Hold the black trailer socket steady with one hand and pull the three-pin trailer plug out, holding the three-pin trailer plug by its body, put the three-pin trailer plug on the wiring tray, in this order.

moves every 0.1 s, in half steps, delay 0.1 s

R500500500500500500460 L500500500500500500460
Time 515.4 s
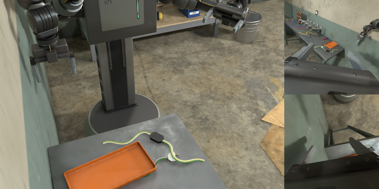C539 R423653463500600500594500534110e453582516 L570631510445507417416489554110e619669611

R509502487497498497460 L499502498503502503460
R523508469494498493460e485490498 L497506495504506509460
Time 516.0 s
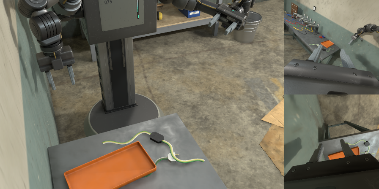C539 R432656451509599492592495538052e448580515 L569633508439506421422475558051e618671608

R576524405476482479500e484532463 L492518486522518527500
R578524405474480480500e485536460 L492516486524518529500
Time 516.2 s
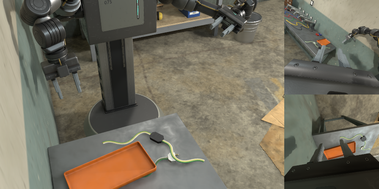C539 R441659439518597484589491545052e445583510 L568635506432505427431461561039e617673604

R579526407473476482500e492546461 L490516486526520528500
R579526409471472485500e497560457 L491516488526520526500
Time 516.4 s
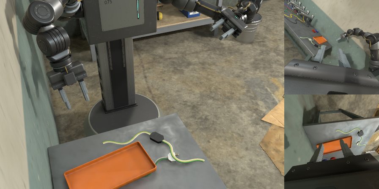C539 R449662430525594477584490553052e444587506 L567637504427504432440449561039e616673601

R579528409468466488500e505574457 L491514488528520526500
R580530413463460493500e510580458 L493514489528520526500
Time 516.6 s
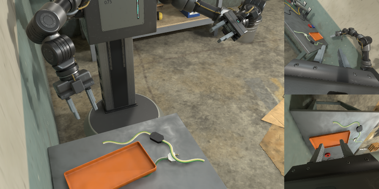C539 R457664421532590471578493563052e444594501 L566639503422504437449438560039e615673598

R578530419460454498500e509584463 L491514490529520523500
R571528432459450502500e506580467 L493514489528520521500
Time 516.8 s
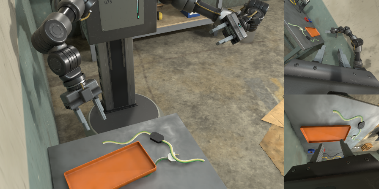C539 R465667412537586465567502574052e444603497 L565640502417502444459428557039e614673594

R561526442460450506500e503576472 L493514489530520521500
R553524451462450512500e498572478 L491514490530520521500
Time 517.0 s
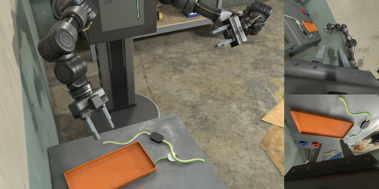C539 R470669408541583461556510582052e444607496 L565641501414502448466422553039e614672592

R546522461461450517500e501564481 L491514490532520518500
R541520466461452518500e503558487 L491514490531520517500e498470468
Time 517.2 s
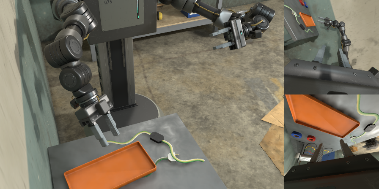C539 R475671403544580458541524588052e444614493 L564643500411501455476414546039e613671588

R535516474462452522500e506554492 L493514489533522516500e498458469
R530516480465452524500e512550497 L493516489533522516500e500456469
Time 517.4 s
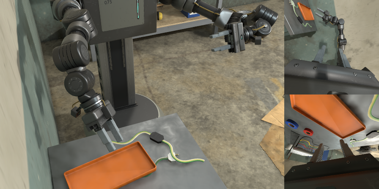C539 R479674399546577455519541589052e444622491 L563645499407500463486407535039e612666583

R527516485465452526500e523546502 L491516488535522514500e500450467
R524516488466454528500e534550510 L490518486534520512500e497446464
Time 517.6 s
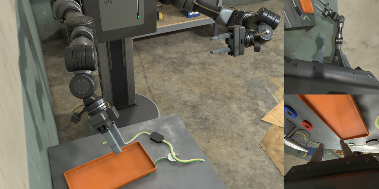C539 R482675398547575454500552585052e445627491 L562646498404499471494403524039e612661580

R518512489466456530500e543554513 L491522482532520510500e488444456
R516510492468456529500e540566516 L488528476529518509500e482446449
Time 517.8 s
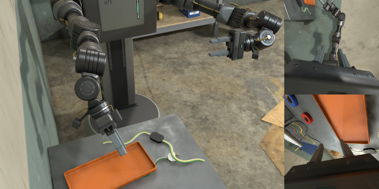C539 R484677397546575453481561577052e449632492 L561648496403498478499401513039e611656576

R513508493469456531500e531572515 L483536465520512505500e476458448
R511510495469454531500e524574512 L478546454511506501500
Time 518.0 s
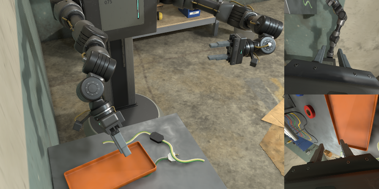C539 R486678396546575452463565566052e452639494 L560652493402497482502400505039e609651570

R509506494469454531500e511572510 L474548449
R507506496469454533500e502570508 L473544453
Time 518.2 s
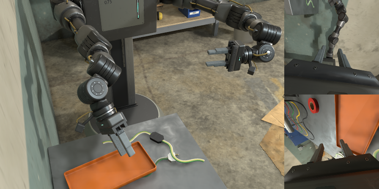C539 R487679396545575452446566552052e454646495 L557657487401497483502400503039e605650565

R505506497469456533500e496566507 L471536460
R503504497469456533500 L473526470
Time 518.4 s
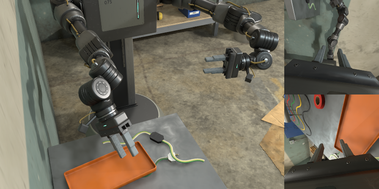C539 R488680396544576451431563535052e453652495 L555661483401497483502400503039e602650561

R501502496471456532500 L474518478
R501502496471456532500 L477510485
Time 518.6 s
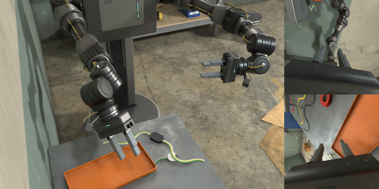C539 R488680395542576450419556517052e452657495 L552663481401497483502400504039e600651559

R501504498473454532500 L483504492
R501504498473454532500
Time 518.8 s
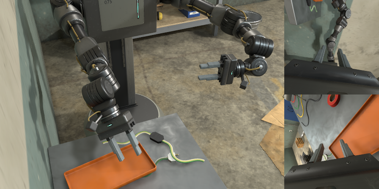C539 R488680395541576450413549503052e451659495 L550663480401497483502400503039e599651558

R499502498474454534500 L498500501
R499500498474454534500
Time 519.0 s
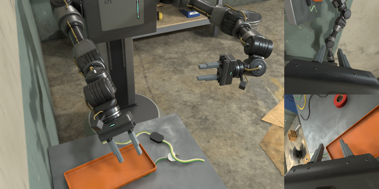C539 R488681395540577450408535480052e447662494 L550663480401497483502400503039e599652558

R499500498474454534500
R499500498476454533500
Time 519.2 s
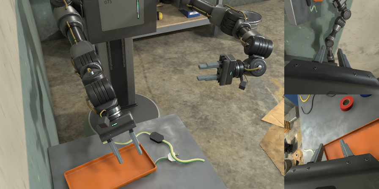C539 R488681395538577449409521463052e444662493 L550663480401497483502400504039e599652558

R499500496476454533500
R499498496476452533500
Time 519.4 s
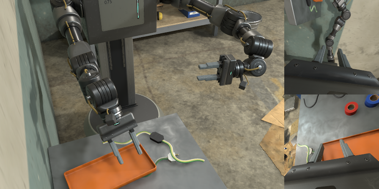C539 R488681394537577449415506448052e440661491 L550663480401497483502400503039e599652558

R499496496475452531500
R501494496475452531500
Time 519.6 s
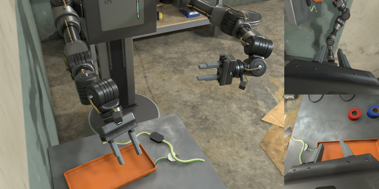C539 R488681394536577448425491434052e437658489 L550663480401497483502400504039e599652558

R503494497475452531500
R504494499475452531500
